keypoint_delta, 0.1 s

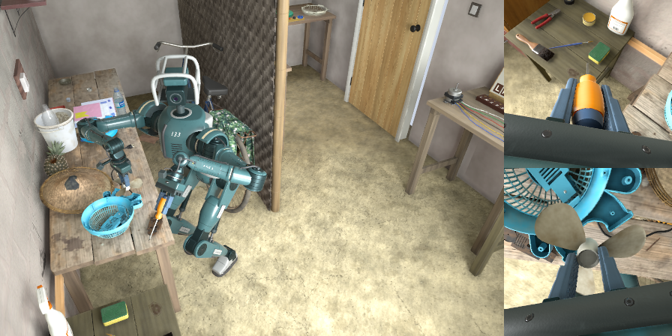R -605 1163 1383, 0 100 1, -71 0 70, 27. L -360 1041 1072, -37 70 -62, -79 13 61, 30. Base. Camera 1349, -1 62 79, 100 1 0

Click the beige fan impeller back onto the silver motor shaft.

R480502452478500514519500480 L500500500523495482476503518 B500500500
